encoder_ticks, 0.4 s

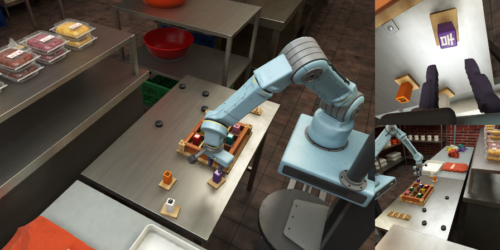R joints -65 46 -27 109 25 40 108, 400 353 108, 0 -1 -100, -98 22 0, 34. Torso joints 502. Camera 142 1046 938, 35 -67 -66, -88 -48 3
1304,2570,1742,3286,2330,2500,3279,34,502

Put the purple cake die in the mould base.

1328,2586,1773,3324,2381,2433,3261,34,502
